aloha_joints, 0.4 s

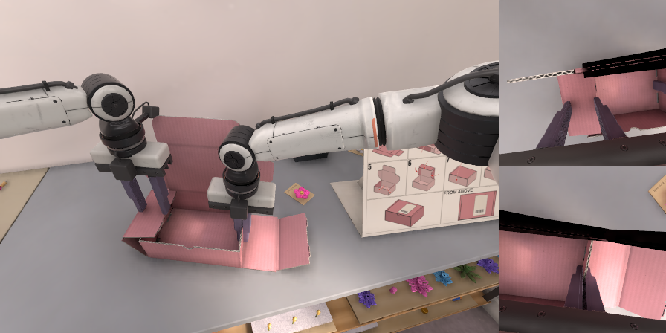R joints 99 7 -116 82 103 -67 81, 466 -2 15, 1 0 -100, -18 -98 0, 3. L joints 99 39 -102 91 97 -84 42, 501 200 91, 0 0 -100, -16 -99 0, 46. Torso joints 302. Base. Camera 152 -4 500, 76 -3 -65, -4 -100 0
[1.723, 0.679, -1.778, 1.595, 1.688, -1.460, 0.732, 0.36, 1.730, 0.114, -2.027, 1.438, 1.799, -1.163, 1.421, 0.02, 0.302, 0.000, 0.000, 0.000]

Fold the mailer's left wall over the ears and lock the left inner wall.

[1.657, 0.674, -1.784, 1.569, 1.651, -1.407, 0.715, 0.36, 1.706, 0.108, -2.032, 1.407, 1.800, -1.162, 1.396, 0.00, 0.300, 0.000, 0.000, 0.000]
